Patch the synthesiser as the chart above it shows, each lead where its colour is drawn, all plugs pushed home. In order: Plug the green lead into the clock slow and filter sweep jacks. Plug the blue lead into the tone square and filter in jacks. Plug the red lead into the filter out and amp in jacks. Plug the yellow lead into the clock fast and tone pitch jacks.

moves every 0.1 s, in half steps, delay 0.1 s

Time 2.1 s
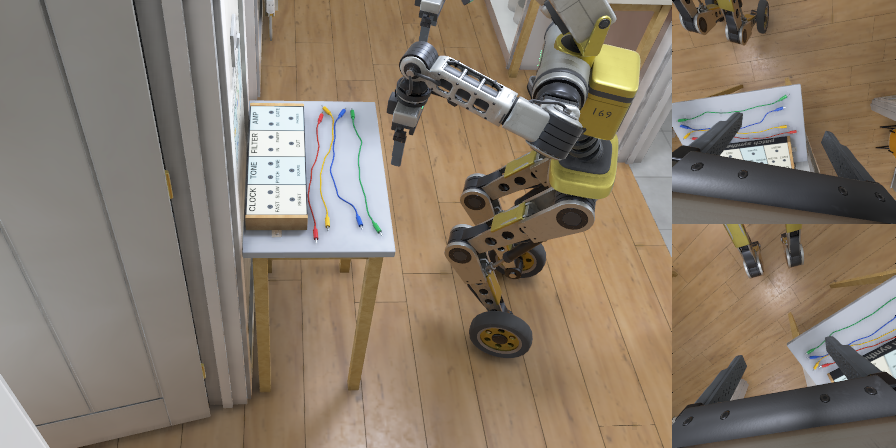C550 R575751627500600500468500405110e620709682 L552746517500600500468500405110e616707489

hold
B503500505
B510500517
B520501534
R497502499 L499502498 B529501548
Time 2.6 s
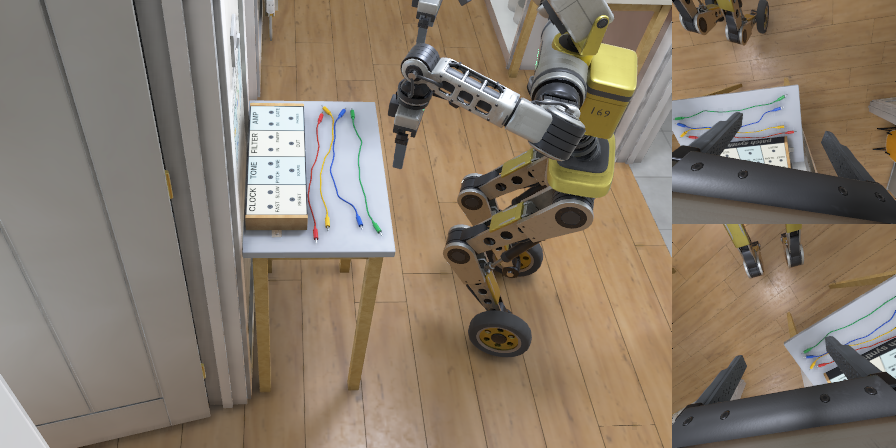C550 R570751623500600500473500404110e611709681 L552746512500600500474500404110e618707487

R497502497 B535502559
L499500498 B538502565
B539502566
B537502562
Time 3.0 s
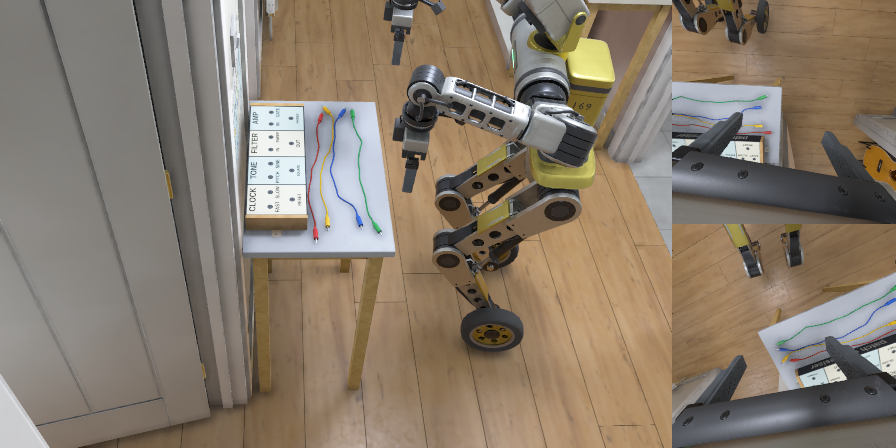C550 R550751607500600500492500400110e580709671 L555746494500600500493500400110e624707483

B532502554
B524501542
B515501527
B506501511
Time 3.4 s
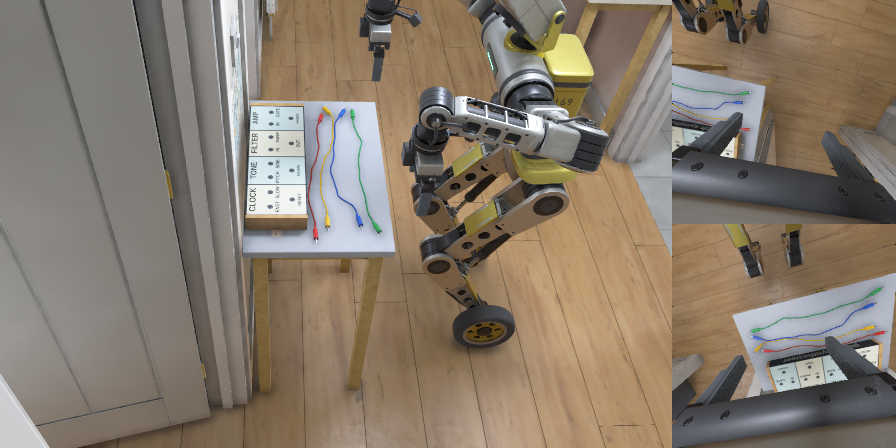C550 R538752593500600500506500400110e559709661 L558746482500600500506500400110e629707480

R502498504 L499500503
hold
hold
L500500500
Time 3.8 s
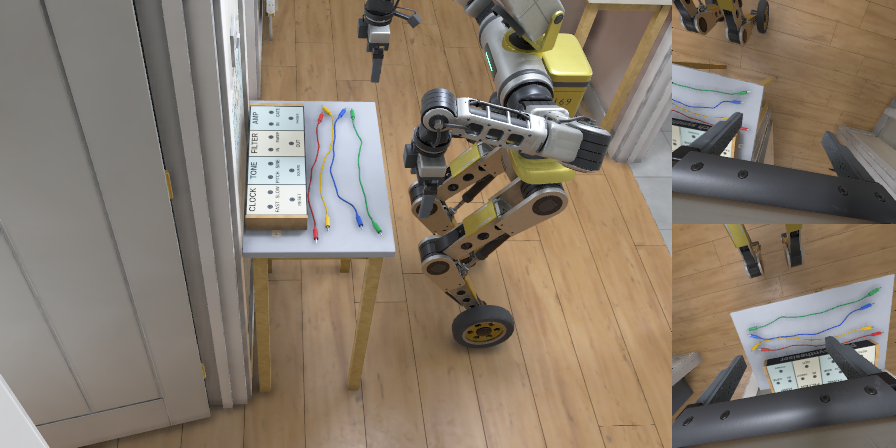C550 R538751593500600500506500400110e559709661 L558746482500600500506500400110e628707480

hold
hold
R500506504501502502460 L495506493490504506460
R497514510501506502460 L491514482477510514460
R494522518503514503460 L487524469462518522460
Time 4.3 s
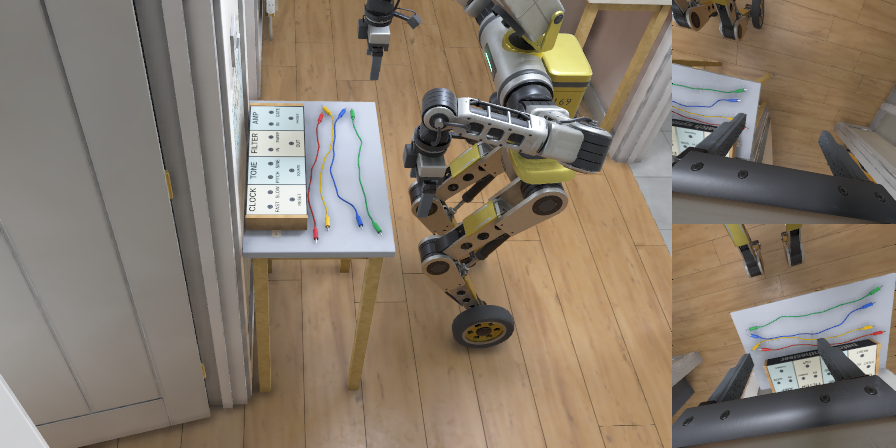C550 R538753594499600500504500400070e559709662 L557747480495600492503492400071e630708479

R493530520506518504460 L483532459449526528460
R493532520504520505471 L484536457445532529460
R494530522505520507500 L484534457447536528489e546566475
R496526521505520507500 L481532464452542526500e556546488
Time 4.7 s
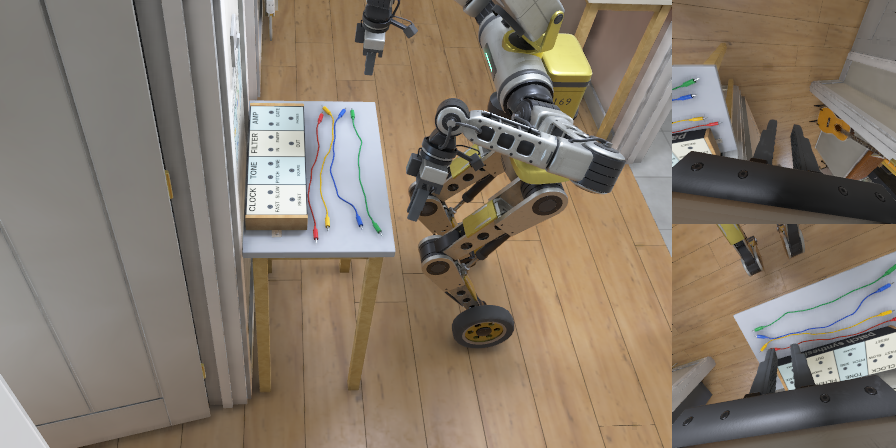C550 R536760599496600505489504401020e559710665 L554755471468585458487453413020e640719474

R496524517505520507500 L481530475460544525500e565502512
R496524517507520506500 L482532482466546523500e567486522
R495524519507524506500 L478536494471554525500e561496523
R494524518505526507500 L469540513476562527500e553504517
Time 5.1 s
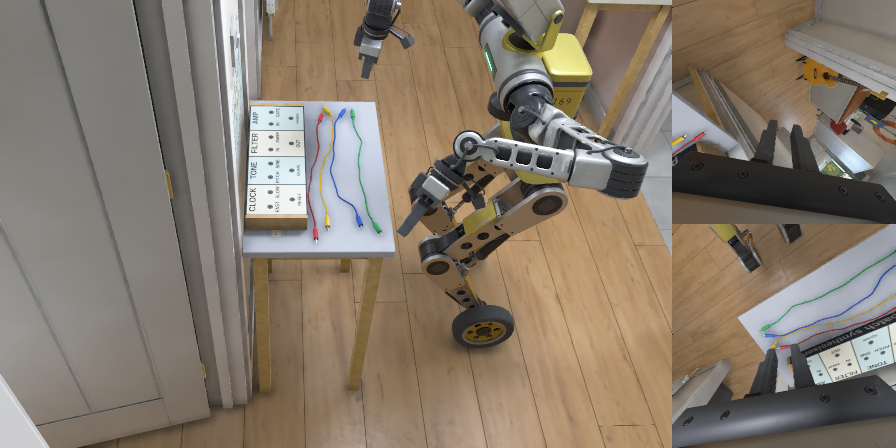C550 R535765603492599510472507404020e559710667 L549762467437564456470427438020e654720478

R495526519505526507500 L464542534481568527500e536514509
R495526519507526508500 L464542554485572526500e521524498
R497526519507526508500 L464540571488574524500
R496524517507526508500 L469540584489574522500
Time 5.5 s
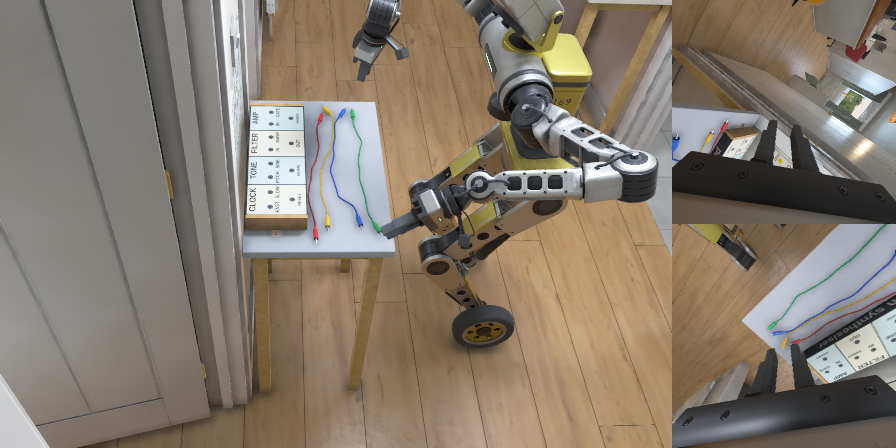C550 R534771607489598517453510412020e559710667 L540771478411545491460414468020e658725477

R494524518507526506500 L477538592486574519500
R496524517507524506500 L486534597483574518500
R498526516507524508500 L496534597481574516500
R498526516506526508500 L506532595478576515500
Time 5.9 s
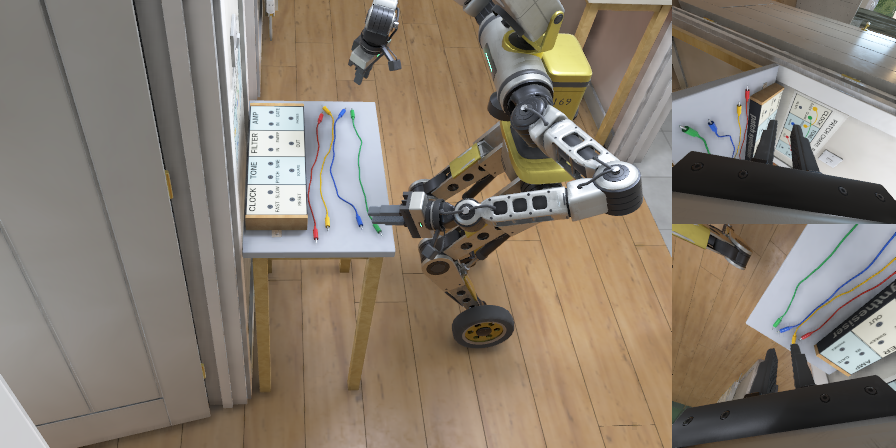C550 R533776611488596524436511424020e559711666 L537779499414534537464407503020e649728473

R496524517506526508500 L517532588476576514500
R496524517507526508500e500498489 L524534581470576512500
R498526516507526506500e498498486 L532536567463576511500
R497524514507526506500 L535536553459576510500
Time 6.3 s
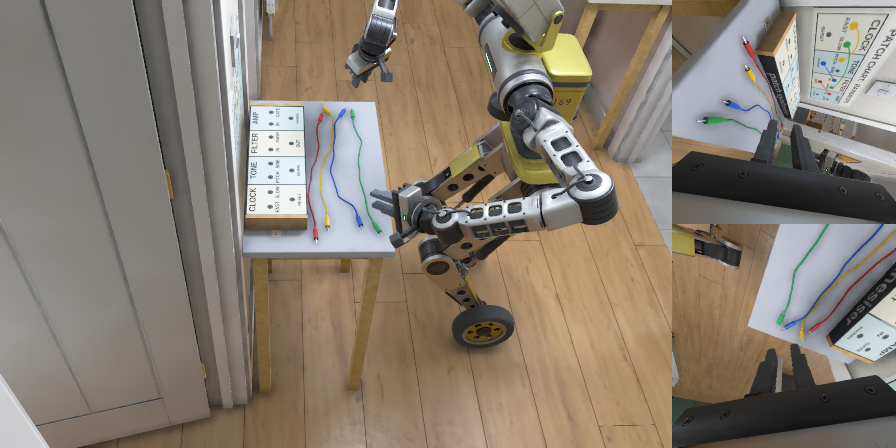C550 R533782614488594532421510439020e559711664 L542787517444541572486410540020e637733470

R497526514507526508500 L535534538454574508500
R497528514506526508500 L532534521451570507500
R498528516506526508500 L524532505448566504500
R499528513507524506500 L516530491442564502500e441624509
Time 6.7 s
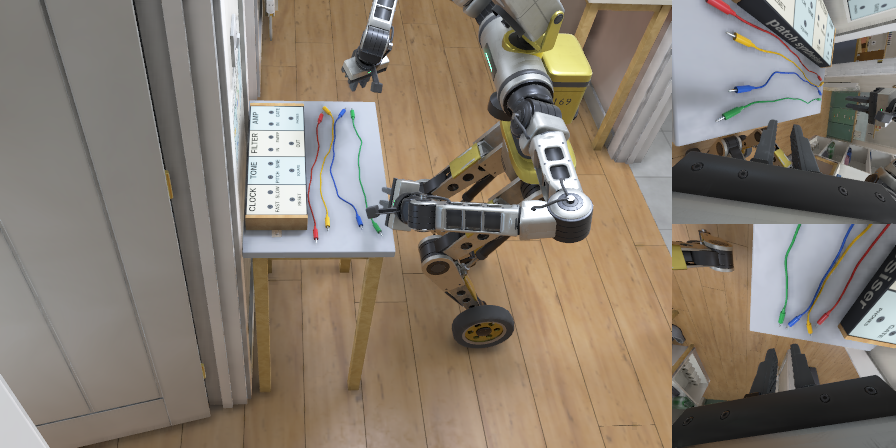C550 R532788618489592539410508457020e557713661 L549794523482566573521430569020e629750469

R498530512507524506500 L506524482437562500500e414602522
R497530514506526508500 L499516481434562497500
R497534514506526508500 L493512483432560493500
R498536512507524506500 L491508484433558491500e396502536
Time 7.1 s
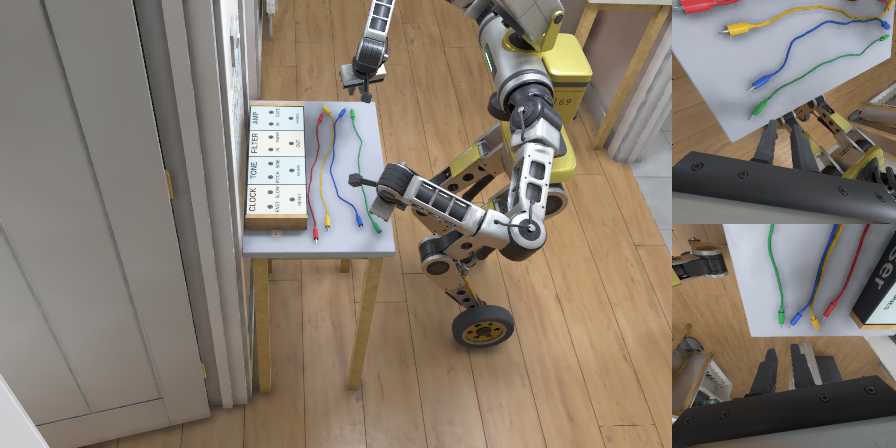C550 R532795621492589545403504476020e555716659 L549799519511593535554465577020e608768475

R500534511506520504500 L491504489440552490500e414472529
R499530509504516505500 L492502490449542491500e434462523
R499528507502514506500 L491502495453538491500e442450522
R500528504502510504500 L492504497453538491500e442438526
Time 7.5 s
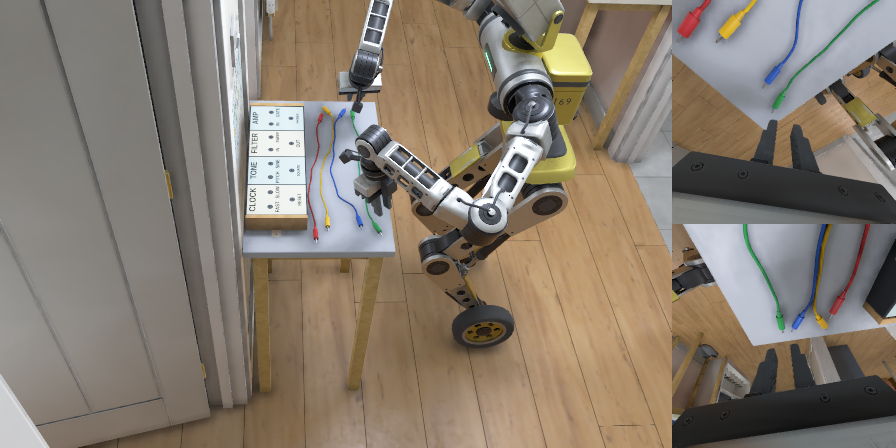C550 R531802623496587549401501489020e554720656 L547800517522597488577490563020e591759481

R500530504503508501500 L494506500452538489500e445432529
R499530503503506501500 L494516500459534489500e446442537
R500528500 L494540502475520493500e464464528
R500524500 L498560505e478488520
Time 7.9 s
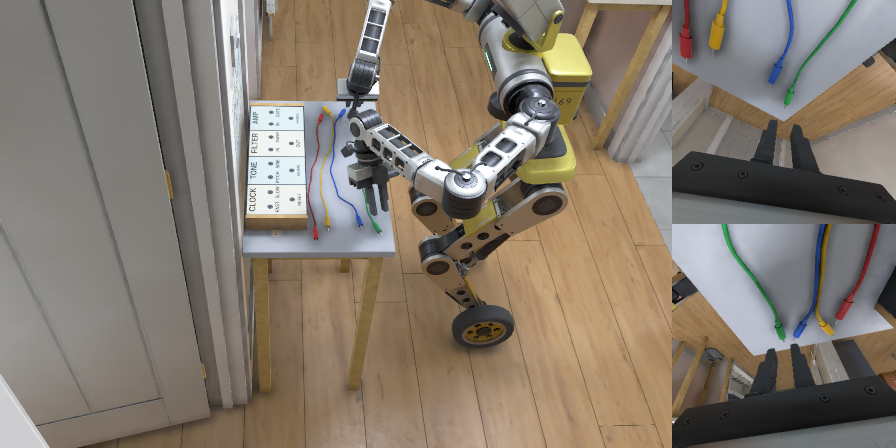C550 R531809623497586550400500494020e552724654 L545804517522587456590500544020e580748488

R500516500 L500550504e490496508
R500510500 L501528502e495496504
hold
hold
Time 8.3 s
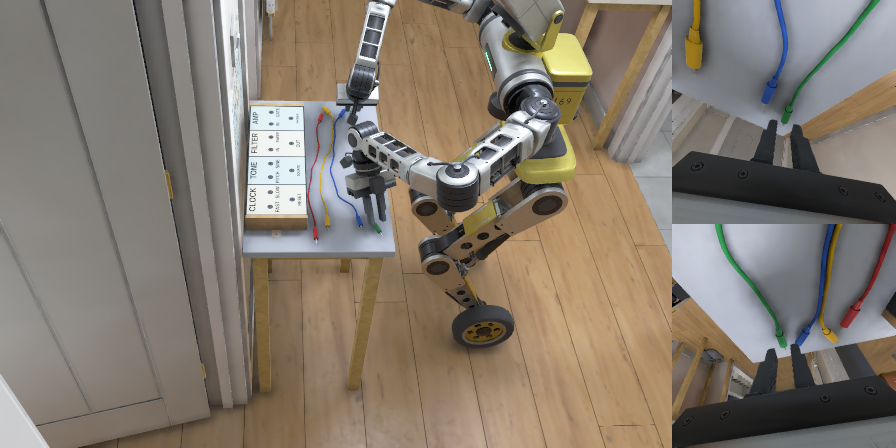C550 R531811623497586550400500494020e552725654 L545811518522587455590500544020e578747489

R500502500 L500502500
R501510502500502500500 L502512499
R502520504500504500500 L504520498498502501500e498500501
R501524502 L502522499e494496502
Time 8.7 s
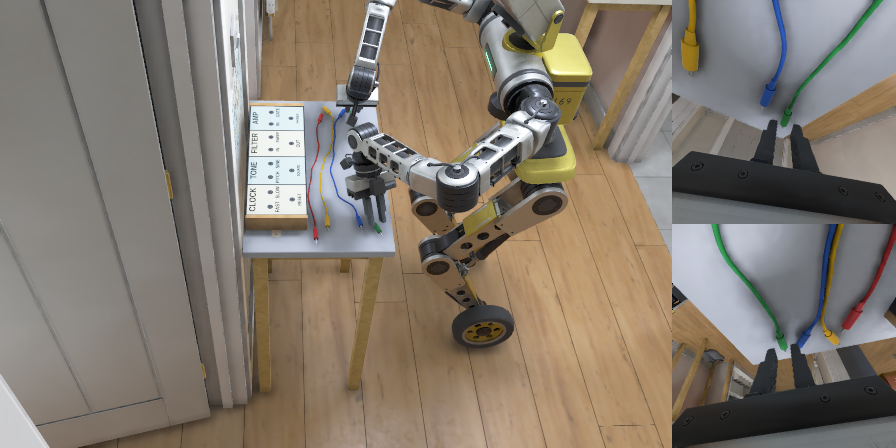C550 R531814624498586550400500495020e551726653 L546814517522587455590500544020e578747489

R502522499 L500520500e495496504
R500516500 L500516500e497498503
R500510500 L500510500
hold
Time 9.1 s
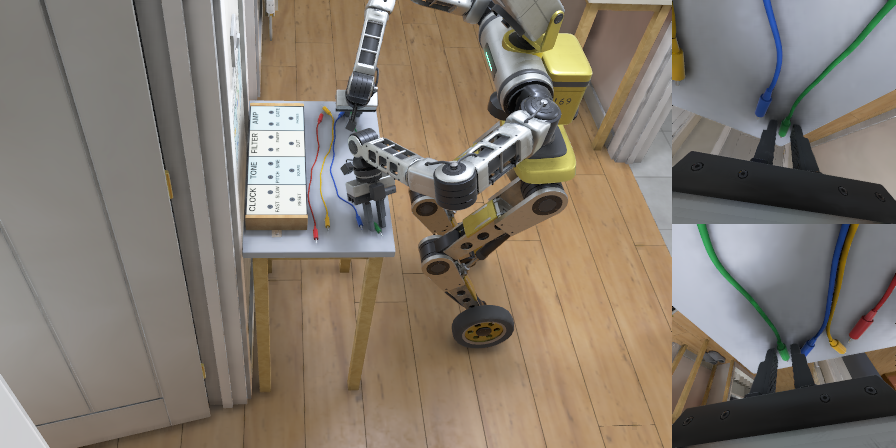C550 R531817624498586550400500495020e551728653 L546817517522586455590500544020e577747490

L500504500
hold
hold
R500506500498500501480 L500504500502500499480
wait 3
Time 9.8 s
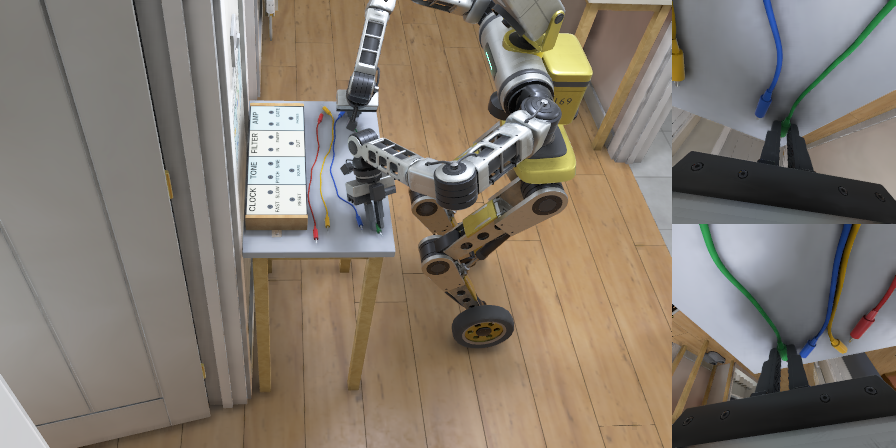C550 R532817624498586550400500495010e551728653 L545817518522587455590500544010e578747490

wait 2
R496494500 L500492500
R496476500498500501500 L500476500501500502500
R492440497489506505500 L492440501508496510500
R485412489477512512500 L483414505519492516500
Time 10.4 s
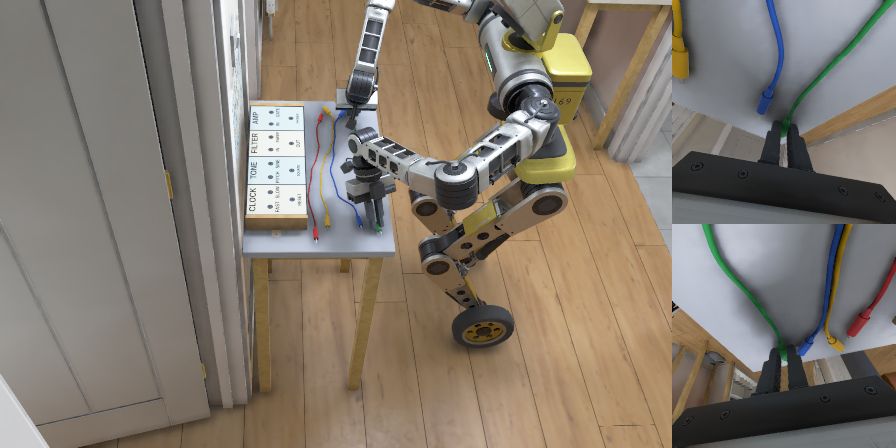C550 R531813623497587549400499496010e552724656 L545813518521588456590501544010e580744488

R466414475462518518500 L461414510530490525500
R448430463454522521500 L439428514536486531500
R438452459451526522500 L425452518540484535500
R435472457449526523500 L421470517541484537500
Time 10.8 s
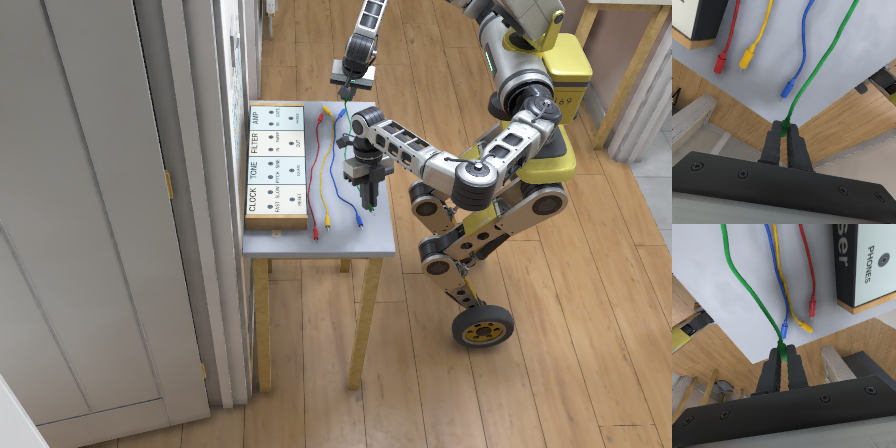C550 R522795617490597522402487513010e556718669 L535795520504598480584507553010e587740483

R438482459447526524500e509508542 L423482517542486539500
R440484460448526526500 L424486516544486538500
R443486461448526526500 L427486512544484538500
R442488463447526524500 L429486512545484540500e529516482
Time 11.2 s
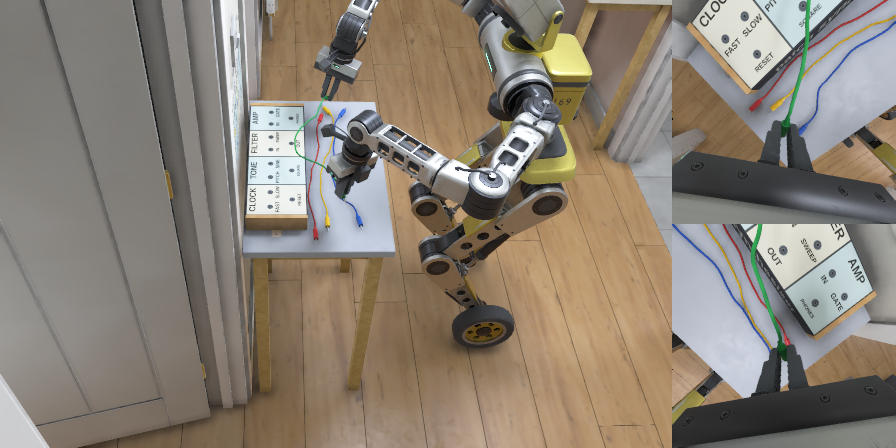C550 R509791608472595486410480540010e557720678 L518791523476596511575511566010e592743479

R443488465447526524500 L430490514545484540500
R442488463450526525500 L430492514542484539500
R438492460450526525500 L424494516541484537500
R438496459450524525500 L421496519541484537500
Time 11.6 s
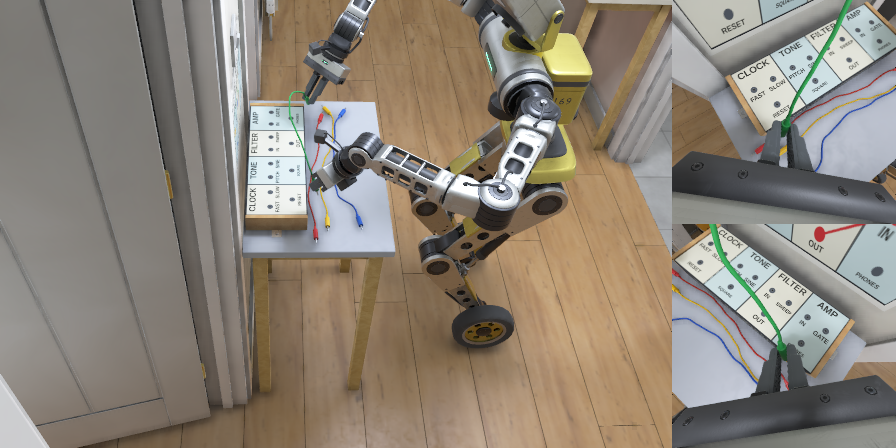C550 R496788600451577459424485564010e557726682 L502788526447577535563508578010e596748477

R433504452452522524500 L416506528540486535500
R427514448457520522500 L415520535534488531500
R433534452473514513500 L426538535520492518500
R445548462 L446548533
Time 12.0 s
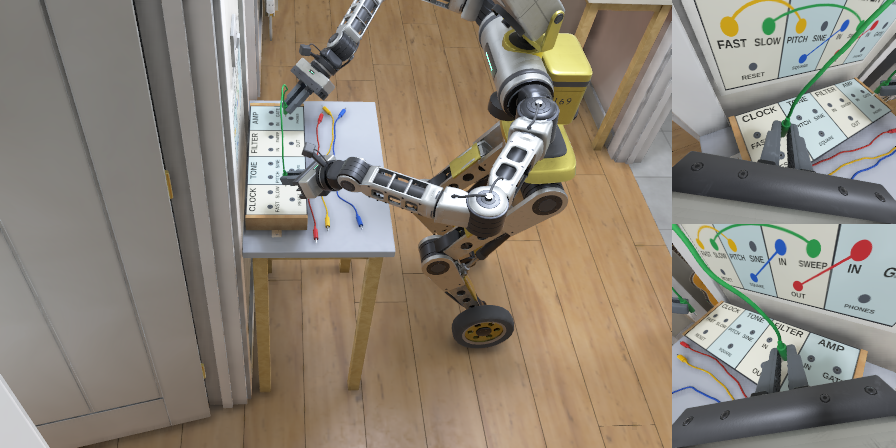C550 R481790589433552446437499578010e552745677 L483790532427551546553500585010e589757481

R471540477497502503500 L472540522501500502500
R490526491 L493528509
L501514502
R500504500502500499500e498490494
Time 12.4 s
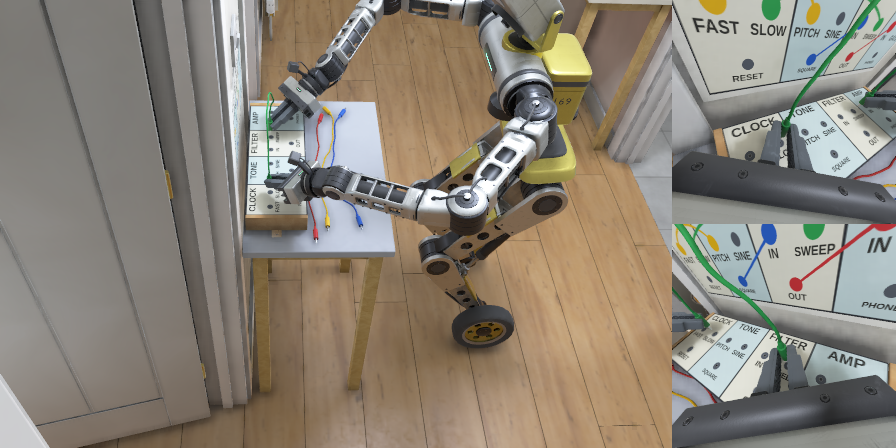C550 R475798585431549446438500579010e551751673 L478798535426549546553500585010e585760485

Re499492498
Le497490499
hold
hold
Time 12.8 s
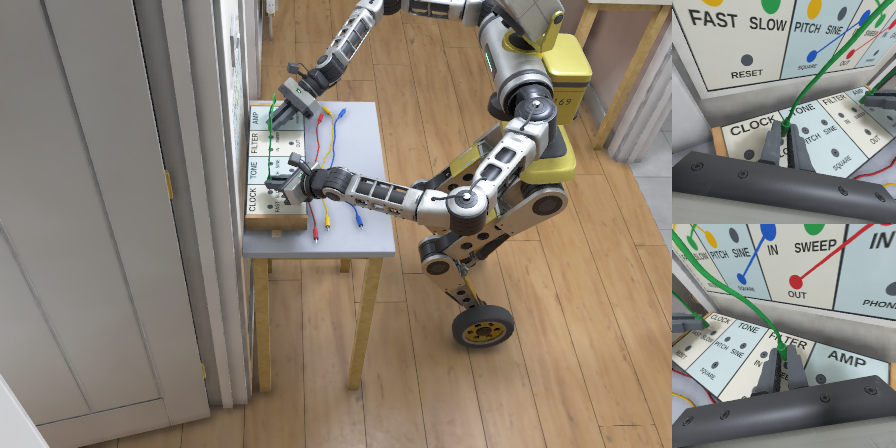C550 R475798585432549446438500579010e551751672 L478798535426549546553500585010e585759485

hold
hold
R502502499 L502504499
R504506498 L504506500
R504508498 L504508500
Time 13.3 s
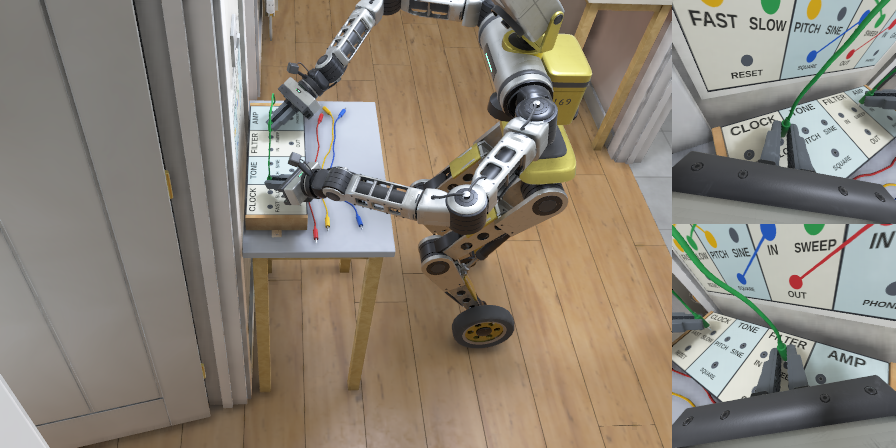C550 R475798585432549446438500579010e551751672 L478798535426549546553500585010e585759484

R502510499 L502508499
R500510500 L500510500
R500510500 L498508501
R500508500 L498508501
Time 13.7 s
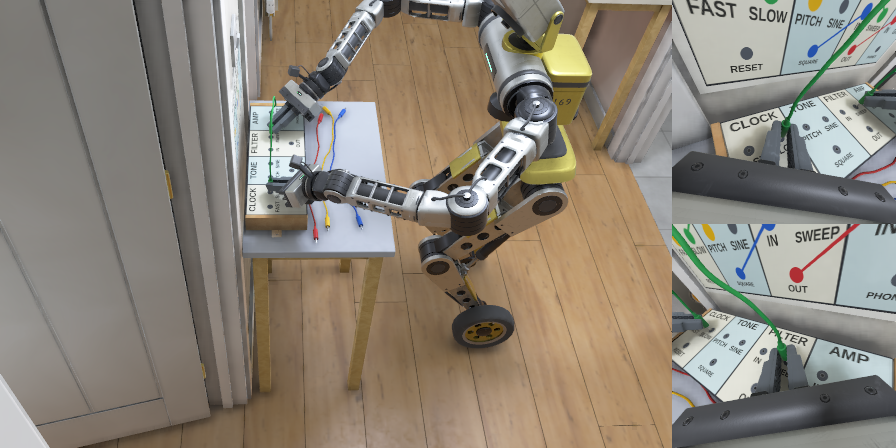C550 R476800585432549446438500579010e551753672 L479800535426549546553500585010e585760485

R500508500 L500508500
hold
hold
hold
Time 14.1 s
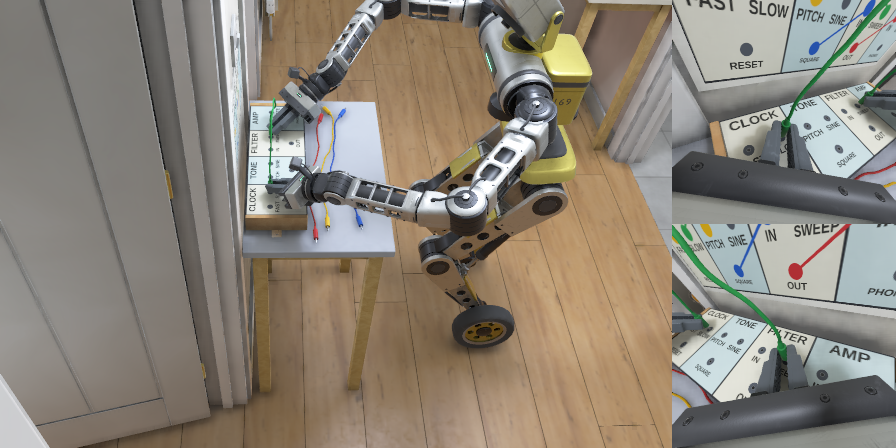C550 R475801585431549446438500579010e551754672 L478801535426549546553500585010e585761485

R502514499 L502514499
R503526501501500497500 L502526499499500498500
R505534502502500495500 L504534498498500494500
R505540502504500494500e499504492 L506540498497500493500
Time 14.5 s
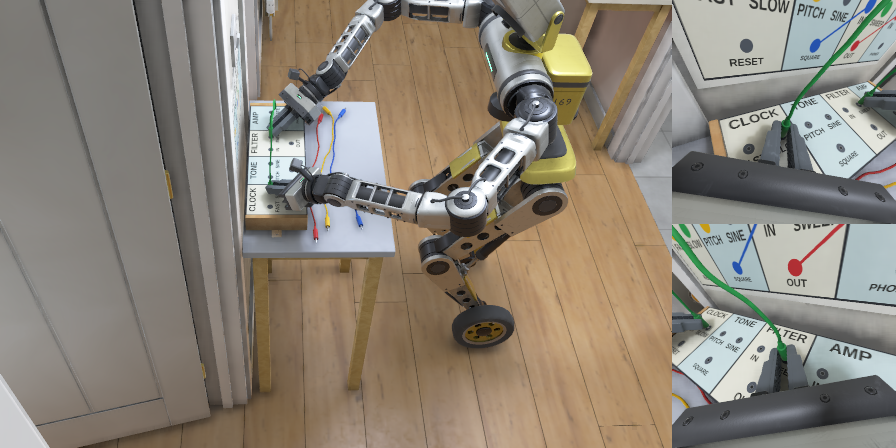C550 R475803585431548446438500579010e551756672 L478802535425548546553500585010e585762485

R508546503505500491500 L506548498496500491500
R509546505 L507546497495502489500
R509548505 L507548497
R509546505 L507546497
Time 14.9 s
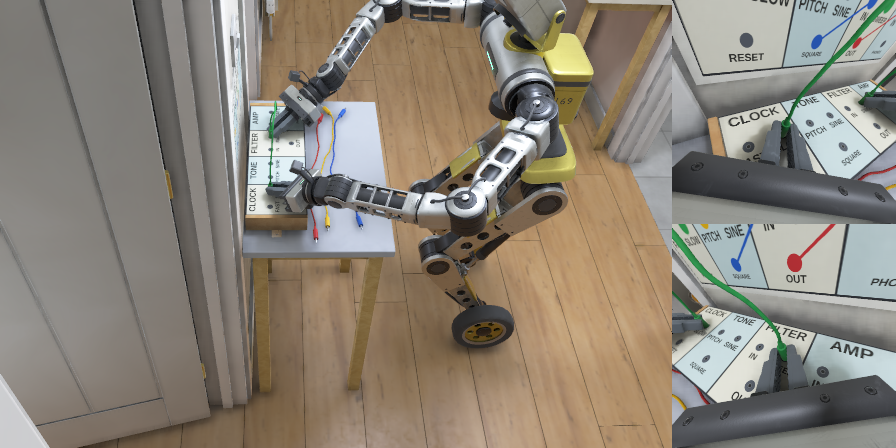C550 R475804585431548446438499579010e551757672 L478803535425548546552501585010e585763486

R506536504 L506536498496500491500
R505522502505500491500 L504522498497500493500
R503512501502500495500 L502510499498502494500
R502502499 L502502499
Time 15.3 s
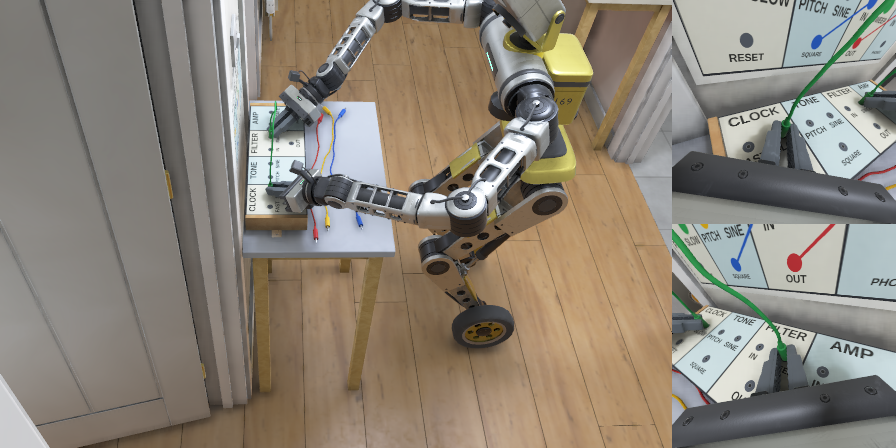C550 R475804585431548446438500579010e551756672 L478803535425548546552501585010e585762485

R502500499501500497500 L501500502500500496500
hold
L503500501500500500500
hold
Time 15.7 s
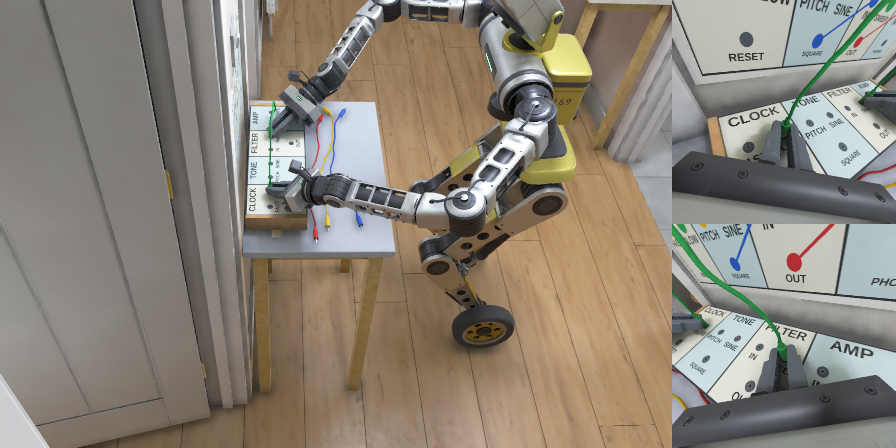C550 R475804585431549446439500579010e551756672 L478803535426549546552500585010e585762485

hold
R502500499500500500510 L500500500500500500510
L500498500
R507496506 L507496495
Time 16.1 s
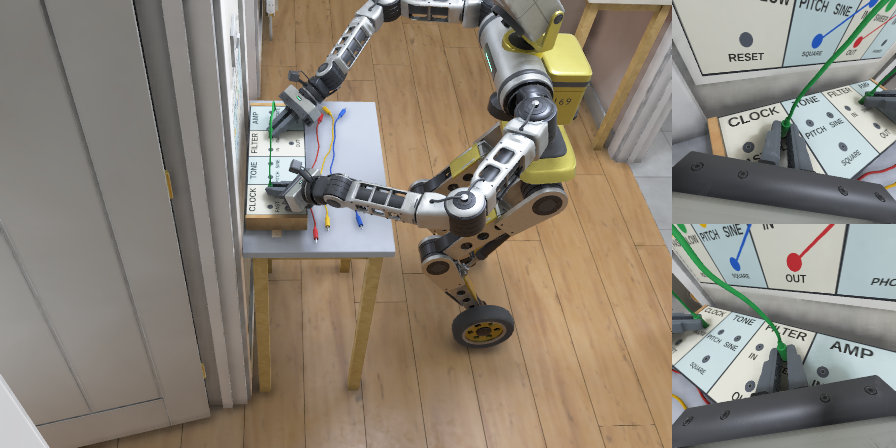C550 R476804585431549447439500579020e551756672 L478804535426549546552500585020e585762485

R515492515 L519492488
R537482532502500499500 L542482472497502499500
R558472546507498495500e519460563 L563470459493504494500
R564464550519494484500e514406546 L572464460479510485500e532480474
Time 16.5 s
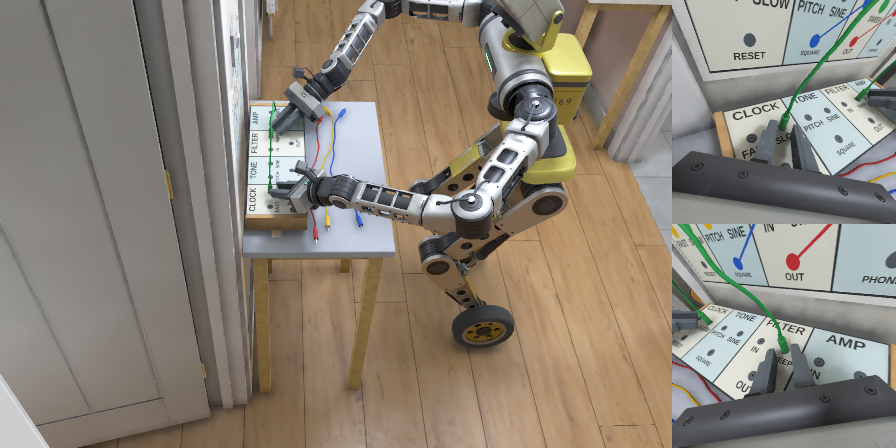C550 R482801590432550447438499579020e554752681 L485801530427551545553501585020e593758479

R562466550532490474500e512374519 L569466468466516475500e531456476
R557476550541488468500e516394508 L567480475459518467500
R556486548546488464500e512432497 L565486484454520467500
R555496545547486461500e505450485 L563496491453522465500
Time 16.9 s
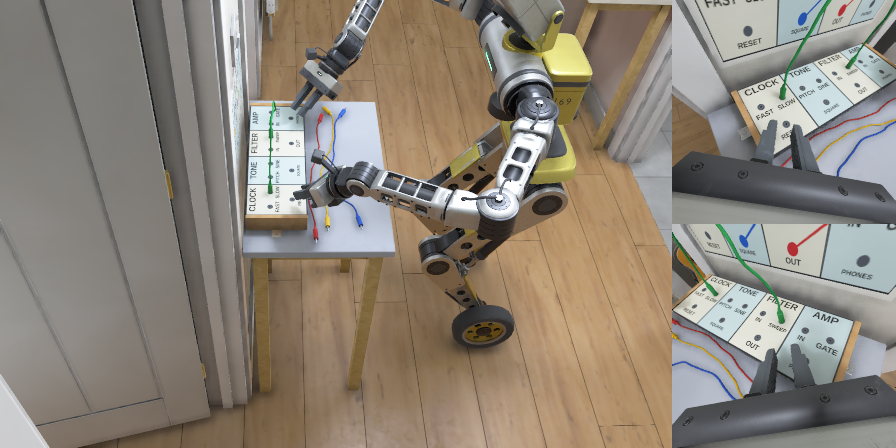C550 R495795601447574458432493573020e557731684 L501794524444574537564511576020e598749476

R553498539545484462500 L560500495453522465500
R552500537545486462500 L557500496453522465500
R550500538545486462500 L555500497453522465500
R547498537545486462500 L555500497453522465500
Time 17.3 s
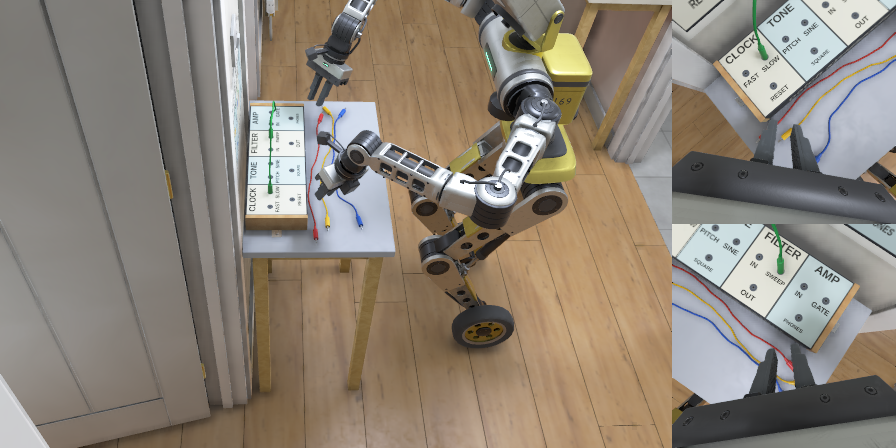C550 R507794610474595484422490562020e556724678 L514794523470594514579516560020e591743479

R547498537546486464500 L556502499451522464500
R548502539546486464500 L556504499451520466500
R548508539544486465500 L556510501453520465500
R545528536544488465500 L554528500455520464500
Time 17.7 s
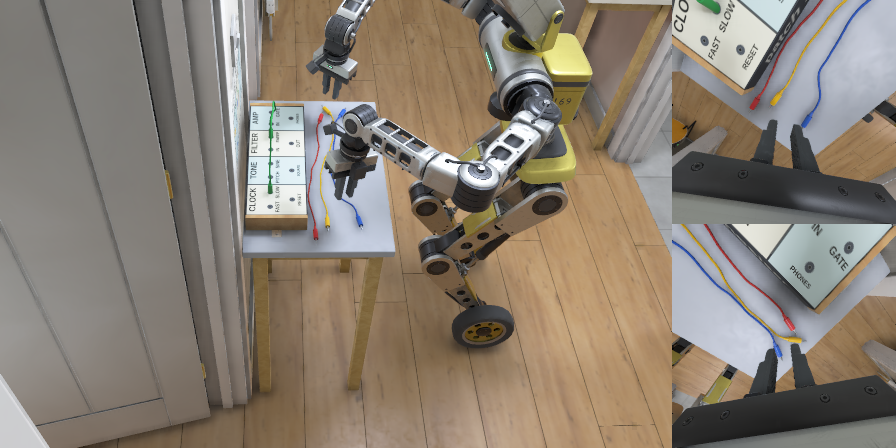C550 R517794619502599517414493550020e554723667 L526795522496598481590512541020e582739486

R538548530543488467500 L545546499457520468500
R523564519531490476500 L528562499467516477500
R509568507518494486500 L512566502481510484500e470520532
R503550501510498494500 L503550501491504493500
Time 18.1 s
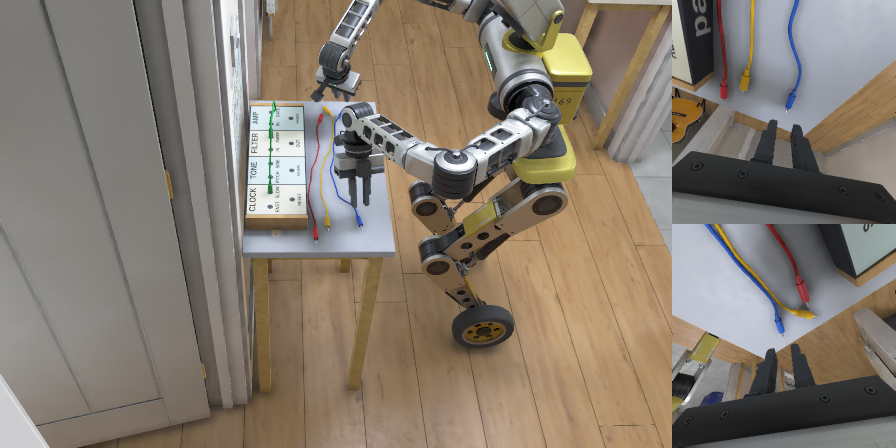C550 R524806624519588543409499541020e550732655 L534805522511588454596501526020e573743495

R500528500504500498500 L500530500
R500512500 L500514500500500500500
hold
hold
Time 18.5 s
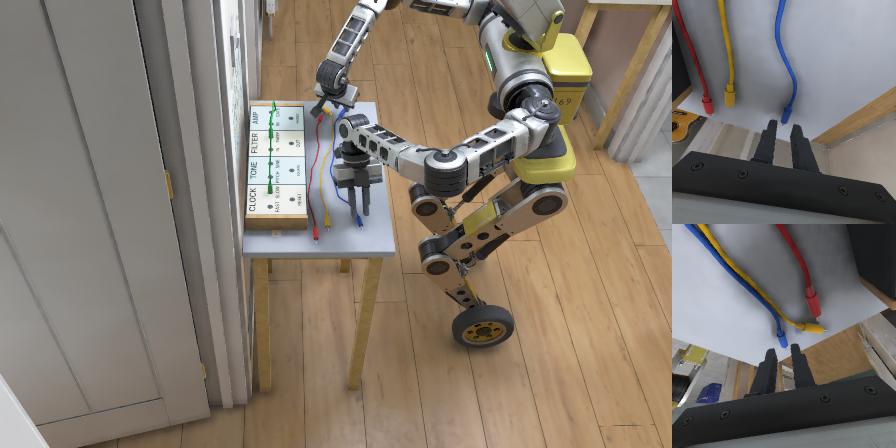C550 R524811624521586546409500541020e549735654 L534811522513586451597500525020e572744496

hold
R501510502500502500500 L500510500
R502522504500504500500 L501520497
R501524502500504500500 L501524497
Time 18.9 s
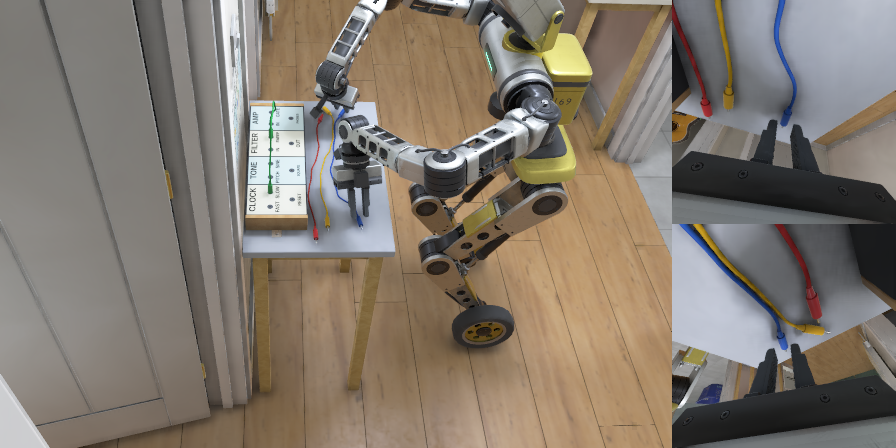C550 R524814624521586546409500542020e549736654 L535814522513586451597500525020e572745496

R498520501 L500520500
R500514500 L500514500
R500510500 L500510500
hold
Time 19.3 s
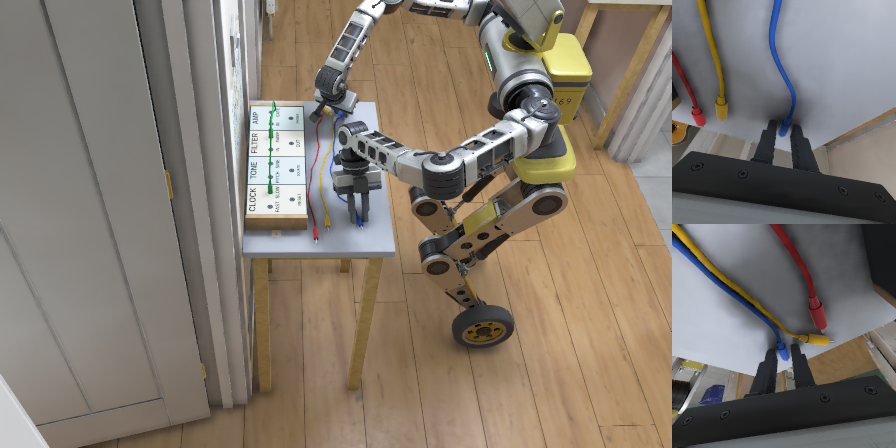C550 R524817625522586545410500543020e549738653 L535817522513586451597500525020e572747496

hold
R500504500500500500480 L500504500502502499480
hold
L500502500500500500500
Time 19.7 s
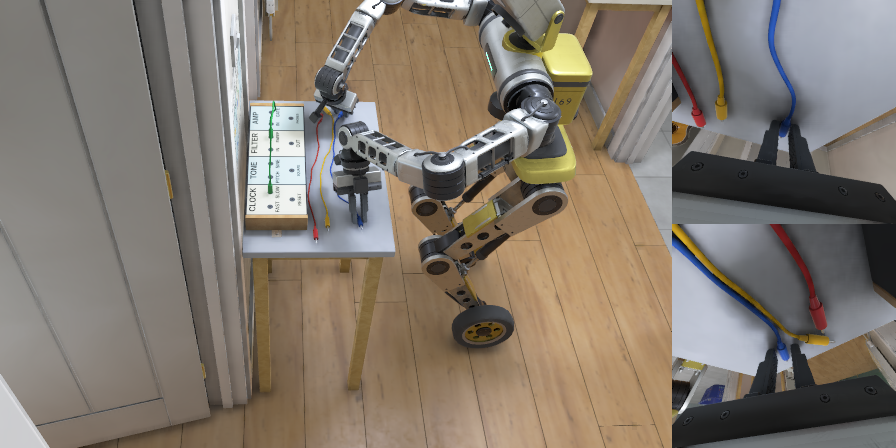C550 R524817625522586546410500543020e549738653 L535817522512587452597500524010e572747496

hold
hold
hold
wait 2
R498492501 L500492500
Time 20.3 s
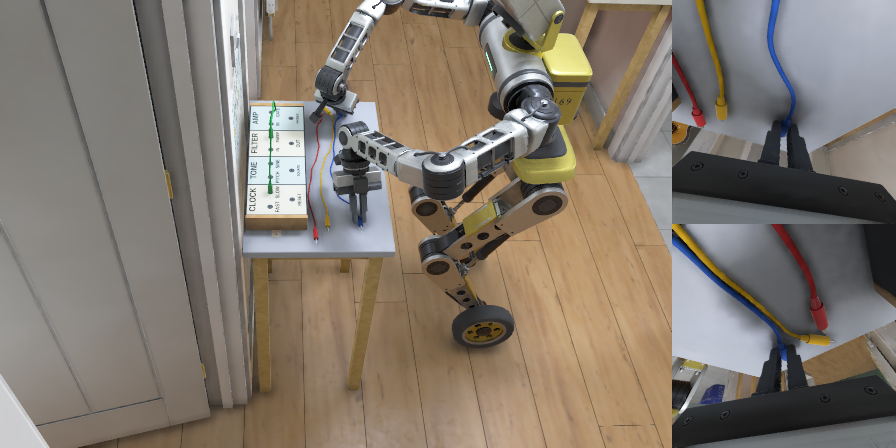C550 R524817624522586546410500543009e549738653 L535817522512587451597500525010e572747496

R498476501498500501500 L500476500503498501500
R496440495490502508500e507454523 L495444504512494508500
R488414486481506516500e516432539 L490420508521490515500
R472412468469510524500 L477418518531486524500
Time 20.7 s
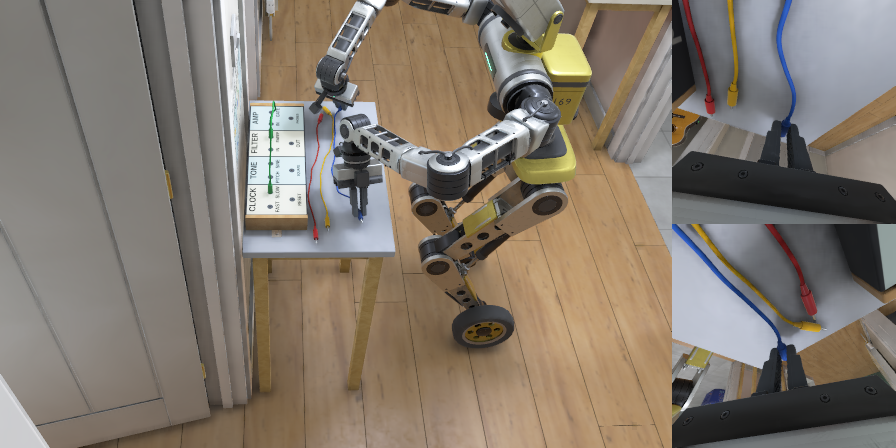C550 R523805623517591538411497545009e551729658 L533806523509591460596504529010e576742492

R456428451462512529500 L464430528540482529500
R448452441459512532500 L456448535545480531500
R445472438456512535500 L453466539546480533500
R448482441455512538500 L455478538546480533500
